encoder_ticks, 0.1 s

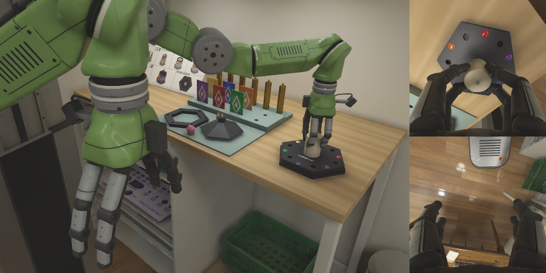R joints -11 -53 93 79 105 165 26, 362 -140 225, 0 0 -100, 0 100 0, 126, tips 18 -74 147, 18 74 147, -18 74 147, -18 -74 147. L joints 34 17 34 44 141 116 -140, 503 484 69, -1 1 -100, 39 -92 -1, 24, tips 21 19 145, 18 -21 146, -18 -20 145, -18 20 145. Torso joints 836. Base. Camera 586 -384 501, -40 79 -46, 89 45 1
1918,1444,3102,2944,3239,3926,2346,126,18,-74,147,18,74,147,-18,74,147,-18,-74,147,2434,2240,2431,2551,3649,3371,455,24,21,19,145,18,-21,146,-18,-20,145,-18,20,145,836,0,0,2048

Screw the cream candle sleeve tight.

1918,1444,3102,2944,3240,3925,2346,126,18,-74,147,18,74,147,-18,74,147,-18,-74,147,2433,2239,2436,2551,3647,3376,445,26,20,20,145,18,-22,146,-18,-21,146,-18,21,145,836,0,0,2048
